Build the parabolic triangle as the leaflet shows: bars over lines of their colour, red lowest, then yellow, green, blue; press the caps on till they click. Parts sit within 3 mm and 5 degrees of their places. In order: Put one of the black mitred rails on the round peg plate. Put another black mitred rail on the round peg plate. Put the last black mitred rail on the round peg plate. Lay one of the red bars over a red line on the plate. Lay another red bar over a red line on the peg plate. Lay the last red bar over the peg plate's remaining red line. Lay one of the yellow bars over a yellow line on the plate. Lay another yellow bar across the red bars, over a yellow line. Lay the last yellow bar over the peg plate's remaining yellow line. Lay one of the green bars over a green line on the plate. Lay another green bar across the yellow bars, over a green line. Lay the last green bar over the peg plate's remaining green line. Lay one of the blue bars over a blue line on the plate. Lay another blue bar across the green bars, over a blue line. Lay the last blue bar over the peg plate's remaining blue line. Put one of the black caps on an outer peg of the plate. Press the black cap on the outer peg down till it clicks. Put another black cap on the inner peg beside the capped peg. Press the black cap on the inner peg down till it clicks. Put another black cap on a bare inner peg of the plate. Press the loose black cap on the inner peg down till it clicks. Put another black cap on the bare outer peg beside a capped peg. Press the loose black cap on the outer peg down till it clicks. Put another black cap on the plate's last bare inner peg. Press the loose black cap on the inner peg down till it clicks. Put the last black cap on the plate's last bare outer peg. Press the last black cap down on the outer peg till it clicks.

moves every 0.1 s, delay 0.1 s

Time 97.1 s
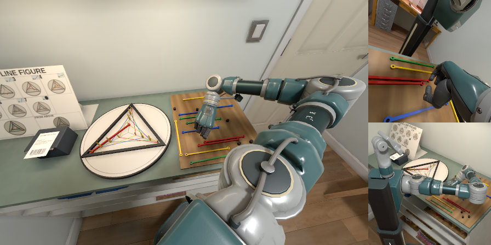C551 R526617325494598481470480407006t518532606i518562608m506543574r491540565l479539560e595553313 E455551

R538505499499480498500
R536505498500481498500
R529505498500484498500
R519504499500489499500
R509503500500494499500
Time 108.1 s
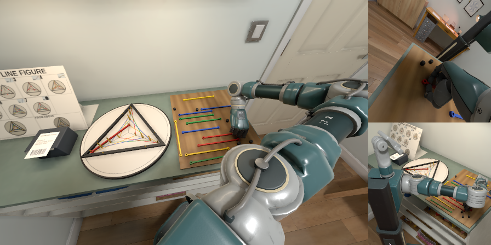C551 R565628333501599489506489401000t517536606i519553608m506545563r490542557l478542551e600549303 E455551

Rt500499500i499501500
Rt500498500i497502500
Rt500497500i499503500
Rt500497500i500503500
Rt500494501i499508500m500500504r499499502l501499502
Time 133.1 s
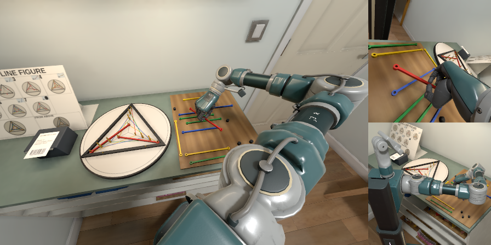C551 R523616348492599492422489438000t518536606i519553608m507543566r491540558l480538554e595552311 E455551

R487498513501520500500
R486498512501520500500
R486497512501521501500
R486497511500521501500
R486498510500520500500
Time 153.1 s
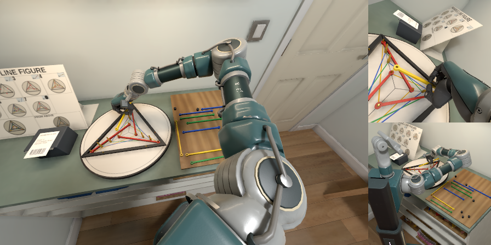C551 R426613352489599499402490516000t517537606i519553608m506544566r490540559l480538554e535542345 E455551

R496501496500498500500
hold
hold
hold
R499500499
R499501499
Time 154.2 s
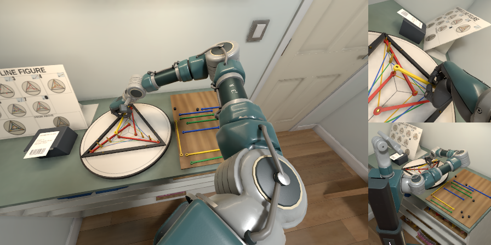C551 R424618351489599498401490514000t517537606i519553608m506544566r490540559l480538554e531545345 E455551

R500506499
R500505498
R500504498
hold
hold
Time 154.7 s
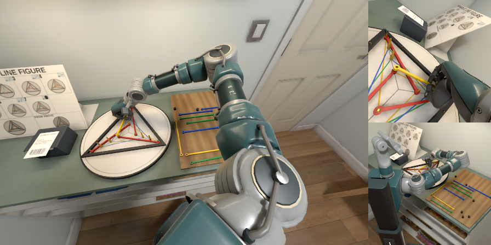C551 R423621351489599498401490514000t517537606i519553608m506544566r490540559l480538554e530546346 E455551

hold
R500504499
R500507499
R500506499
R500502498
hold
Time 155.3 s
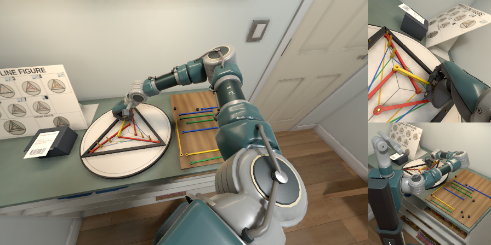C551 R423623351489599498401490514000t517537606i519553608m506544566r490540559l480538554e529548346 E455551

hold
Rt501514492i502487491l499500500
Rt501505497i501495497l499500500
Rt500499500i500501500l501500500
Rt500498500l501500500
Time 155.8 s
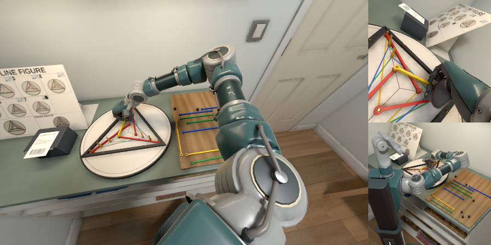C551 R423623351489599498401490514000t518536606i520553608m506544566r490540559l478538554e530548346 E455551

Rt500498500i500502500
Rt500497500i500503500
Rt500494501i499507500m500500501r500500501l500500501
Rt500496500m500500504r500500502l500500502
Rt500499500m500500506r500498503l500501504
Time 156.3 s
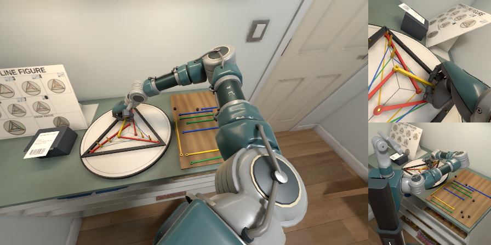C551 R423623351489599498401490514006t517531607i519559608m506544566r490540560l479538555e530548346 E455551

Rt500502500m500500506r500499503
Ri499501499m500500504l500501503
Rr500500502
Rm500500501r500500502
Rm500500501
Rr500501501
R500499499r500501501
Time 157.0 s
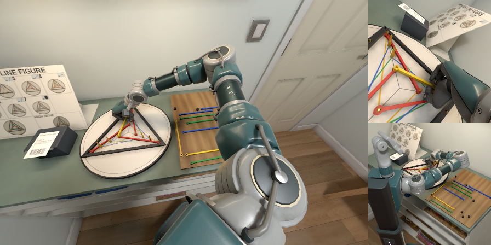C551 R423623351489599498401490514006t517532607i518562608m506544574r490539565l479539559e530548346 E455551

R500495499
R500490498
R500483498r500500501
R500478498
R500473498e504489499
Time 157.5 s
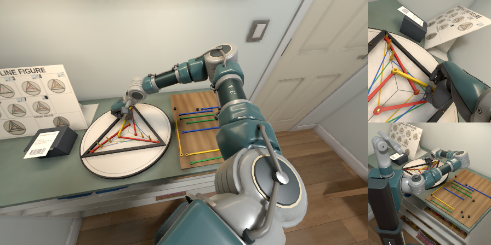C551 R423619351489599498401490514006t517532607i518562608m506544574r490540566l479539559e530546346 E455551

R502475498e505490499
R508486496500499500500e509495499
R518500493500498500500e518502499
R532505489500497500500e532504497
R544504485500496500500e543506494
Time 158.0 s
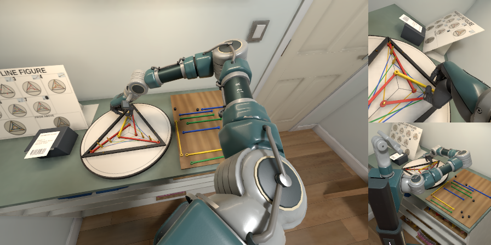C551 R428613349489599498401489512006t517532607i518562608m506544574r490540566l479539559e536544345 E455551

R550503483500496500500e550506490
R551503483500496500500e550508487
R550504483500496500500
R550505483500495500500
R550507483500495499500
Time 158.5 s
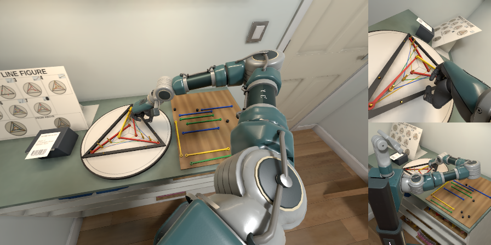C551 R453615342488599498401488505006t517532607i518562608m506544574r490540566l479539559e560548339 E455551

R550507483500496499500
R549507483500496499500
R550507483500496500500e546518463
R549508483500495500500e544519457
R547509484499496499500e540518457
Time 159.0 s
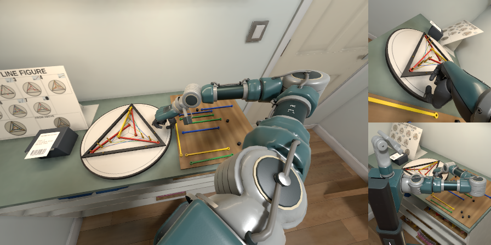C551 R479618334488599498401488497006t517532607i518562608m506544574r490540566l479539559e584554324 E455551

R536508487499497499500
R524508491500498499500
R511505495500498500500
hold
hold
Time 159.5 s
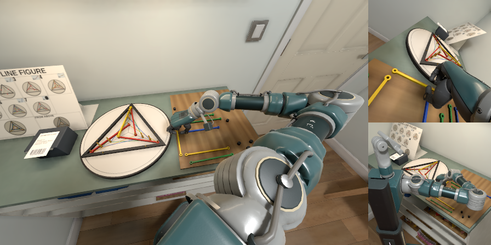C551 R493621330489599498401488493006t517532607i518562608m506544574r490540566l479539559e597560309 E455551

hold
hold
hold
R498506498
R497513497500500499500
R498515498
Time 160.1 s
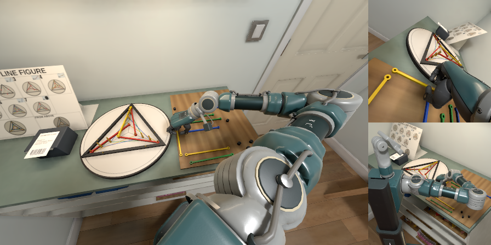C551 R492623330489599497401489493006t517532607i518562608m506544574r490540566l479539559e597560309 E455551

R499513499
R500510499
R500507499
hold
hold
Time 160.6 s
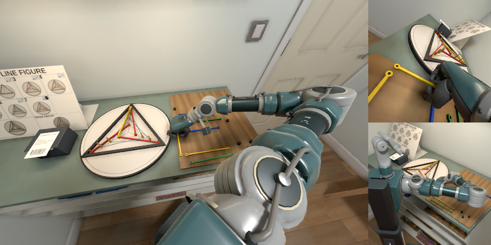C551 R492628330489599497401489493005t517533606i518562607m506544574r490540566l479539559e595559312 E455551

Ri500500501
hold
Rt500502501i500498501
Rt500504501i501495500
Ri501495500
Ri501494499
Ri500495500
Rt500502500i500495500
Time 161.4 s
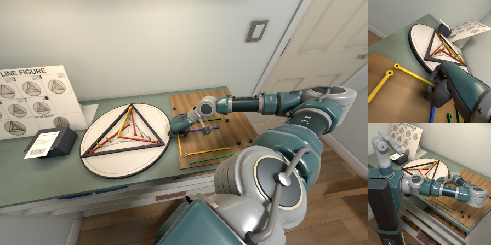C551 R492628330490599497401489493000t517535606i519556608m506544574r490540566l479539559e595559312 E455551

Rt500501500i499500500
Rt501504497i501494496m500500499r500500499
Rt502511493i503489492m500500497r500500497l501501498
Rt503516490i504484488
Ri503485489m500500497r500500497l501500497
Rt502518490i504484489m500500497r500500497l500500498
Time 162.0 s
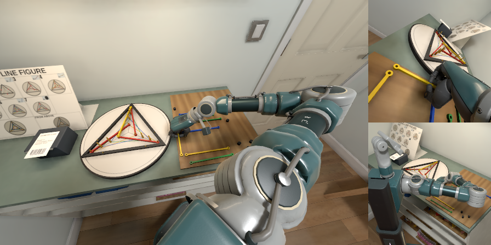C551 R492628330490599497401489493000t518536605i519553607m506544571r491540564l479540557e595558312 E455551

Rm500500497l500500498
Rm500500497r500500497l500500498
Rm500500497r500500497l500501498
R499501498l501498499
hold
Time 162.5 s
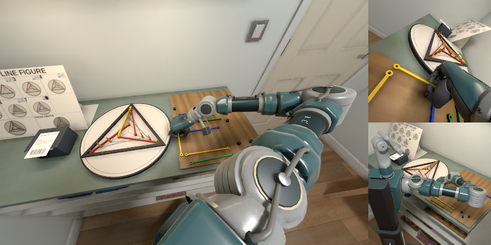C551 R492628330490599497401489493000t518536606i519553608m507544566r491540559l479540554e595559312 E455551

Rm500500499
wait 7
R499498498
R499496498
R499492499
R499488499
R500486499
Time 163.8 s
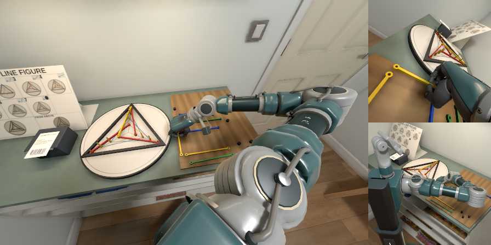C551 R492626329490599497401489493000t517537606i519553608m507544566r491540559l479538554e596559311 E455551

R500485498
R499486498
R499488499
hold
R500498499
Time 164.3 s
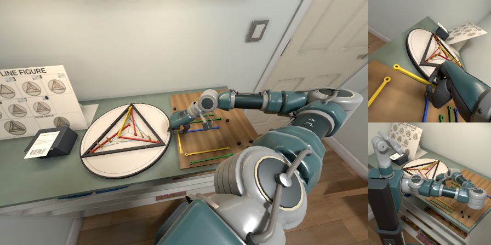C551 R492620329490599497401489493000t517537606i519553608m507544566r491540559l479538554e597559310 E455551

hold
hold
R494496499500498500500
R488493500500494500500
R479491501500489500500
R472491501500485500500
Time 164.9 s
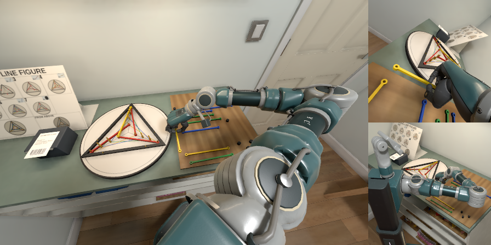C551 R489618330490599496401489487000t517537606i519553608m507544566r491540559l479538554e595558312 E455551

R468492501500482500500
R468493501500482500500
R468493501500483500500
R469493501500483501500
R469494501500482501500
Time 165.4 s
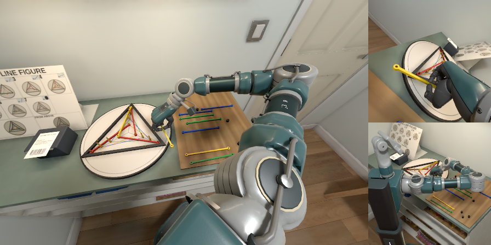C551 R473614330491599493410489458000t517537606i519553608m507544566r491540559l479538554e578552329 E455551

R469495500500482500500
R468496500500483500500e455489521
R468497501500483500500e456492518
R469498501501483500500e456496515
R472500500500484500500e458499512
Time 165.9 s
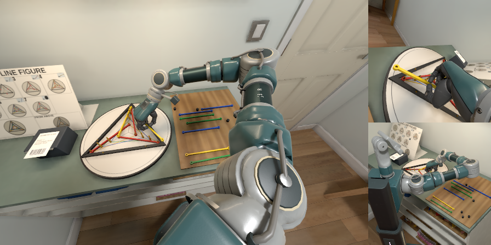C551 R458612331493599490427488432000t517537606i519553608m507544566r491540559l479538554e556547341 E455551

R478501500500488500500e467501508
R485503499500492501500e476502505
R493503499501496501500e489502502
R498502499501498500500e495502501
hold
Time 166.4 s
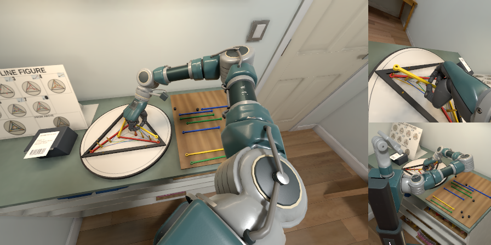C551 R449613331494599489440488421000t517537606i519553608m507544566r491540559l479538554e541547345 E455551

hold
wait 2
R500500498
R499502498499500500500
R500506499
R500510499
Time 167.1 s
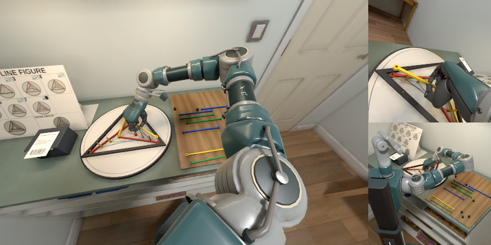C551 R449614331495599489440488421000t517537606i519553608m507544566r491540559l479538554e541548345 E455551

R500513499
R500513499
R500509499
R500506499
R500504499
